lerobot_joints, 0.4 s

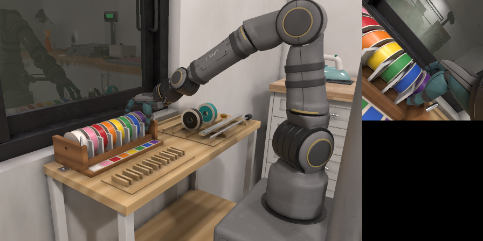R joints -55 1 -51 125 -148 4 150, 534 40 48, 36 1 -93, 93 2 36, 69, tips 13 -1 105, 17 81 106, 3 81 105. Torso joints 423. Base. Camera -76 667 322, 55 -78 -30, -81 -58 2
{"j1.pos": -54.9, "j2.pos": 0.7, "j3.pos": -50.7, "j4.pos": 125.0, "j5.pos": -148.1, "j6.pos": 4.1, "j7.pos": 150.2, "grip.pos": 86, "thumb_x.pos": 12.9, "thumb_y.pos": -0.9, "thumb_z.pos": 104.6, "index_x.pos": 17.2, "index_y.pos": 80.8, "index_z.pos": 105.8, "middle_x.pos": 2.9, "middle_y.pos": 81.1, "middle_z.pos": 105.0, "t1.pos": 423.3, "forward.pos": 0.0, "left.pos": 0.0, "turn_left.pos": 0.0}

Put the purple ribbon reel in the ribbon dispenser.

{"j1.pos": -57.3, "j2.pos": 1.3, "j3.pos": -53.3, "j4.pos": 125.3, "j5.pos": -159.1, "j6.pos": 4.4, "j7.pos": 161.7, "grip.pos": 67, "thumb_x.pos": 13.0, "thumb_y.pos": 15.2, "thumb_z.pos": 104.9, "index_x.pos": 17.6, "index_y.pos": 71.5, "index_z.pos": 107.1, "middle_x.pos": 3.5, "middle_y.pos": 76.0, "middle_z.pos": 105.3, "t1.pos": 424.2, "forward.pos": -0.1, "left.pos": -0.1, "turn_left.pos": 0.0}
